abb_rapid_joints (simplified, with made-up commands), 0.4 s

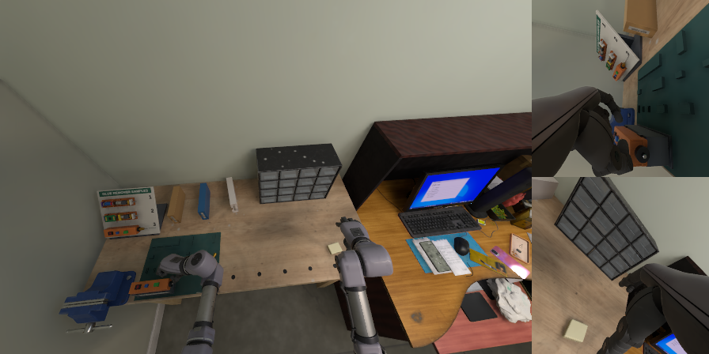R joints -6 6 121 -7 -73 0, 445 -337 1108, 9 -22 -97, 100 -2 9, 96, tips 15 -12 123, 26 105 124, 5 106 125, -16 106 122, -40 102 103. L joints 5 -5 68 -69 -79 55, 404 382 981, -41 56 -72, -68 -72 -18, 16, tips 16 -25 108, 23 -68 110, 5 -44 73, -11 -40 66, -27 -38 59. Torso joints 698. Base. Camera 235 -7 1804, 61 -6 -79, -9 -100 0
T_ROB_R: MoveAbsJ [-6.3,6.1,120.9,-7.3,-72.7,0.1], v10, fine, tool0;
T_ROB_R: g_MoveTo 96.0;
T_ROB_R: Set_thumb [15.1,-12.1,123.0];
T_ROB_R: Set_index [25.9,105.4,124.4];
T_ROB_R: Set_middle [5.0,106.3,125.3];
T_ROB_R: Set_ring [-16.1,106.2,121.7];
T_ROB_R: Set_little [-39.7,102.0,103.2];
T_ROB_L: MoveAbsJ [4.8,-5.3,67.6,-69.3,-79.1,54.7], v10, fine, tool0;
T_ROB_L: g_MoveTo 15.8;
T_ROB_L: Set_thumb [15.6,-24.8,108.2];
T_ROB_L: Set_index [22.8,-67.6,109.7];
T_ROB_L: Set_middle [5.0,-43.8,73.3];
T_ROB_L: Set_ring [-11.3,-40.1,65.8];
T_ROB_L: Set_little [-27.0,-37.6,59.1];
Set_torso [697.5];
Set_base [0.0,0.0,0.0];

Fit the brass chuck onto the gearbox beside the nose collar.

T_ROB_R: MoveAbsJ [-6.3,6.2,121.0,-7.2,-72.8,0.1], v10, fine, tool0;
T_ROB_R: Set_thumb [15.0,-12.0,123.1];
T_ROB_R: Set_ring [-16.1,106.2,121.8];
T_ROB_L: MoveAbsJ [13.7,-1.8,67.5,-52.2,-94.9,66.0], v200, fine, tool0;
T_ROB_L: g_MoveTo 15.9;
T_ROB_L: Set_thumb [15.7,-24.1,108.3];
T_ROB_L: Set_index [22.4,-67.4,109.3];
T_ROB_L: Set_middle [5.0,-43.7,74.3];
T_ROB_L: Set_ring [-11.4,-40.1,66.0];
T_ROB_L: Set_little [-27.1,-37.7,59.2];
Set_base [0.0,0.3,0.0];
